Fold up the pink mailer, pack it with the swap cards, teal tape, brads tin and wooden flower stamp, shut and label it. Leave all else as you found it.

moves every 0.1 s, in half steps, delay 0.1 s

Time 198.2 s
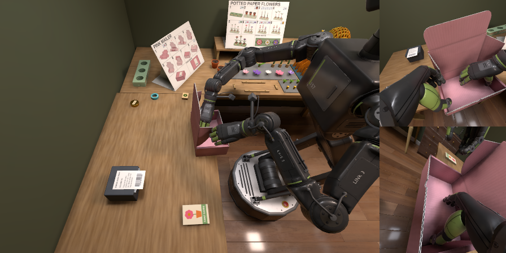C551 R527683398498600498468497405096t516493623i521606624m504606626r488607622l472603603e584627478 L541650364497591541599498512042t515482625i521427625m504424625r488423622l472421610e600633282

Li500498501
Rm501504500
Li500499500
Rm501505501
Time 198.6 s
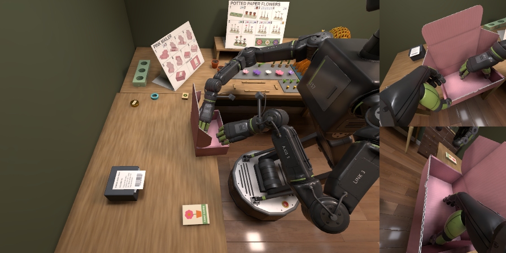C551 R527683398498600498468498405096t516494623i521606624m504606625r488607622l472603603e584627478 L546650363497593536599499512043t515482625i521425626m504424625r488423622l472421610e599633282

hold
Rt496499499
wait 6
Rm502506500
hold
hold
hold
hold
hold
Rm501507500
hold
hold
hold
Rt497499499
hold
hold
hold
hold
Rm501508500
hold
hold
hold
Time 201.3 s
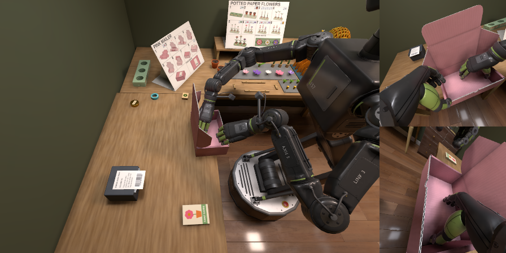C551 R527683398498600498468498405096t516494623i521606624m504608625r488607622l472603603e584627478 L546650363497593536599499512043t515482625i521424626m504424625r488423622l472421610e599632282

hold
Rm500502500
hold
Rm500497501
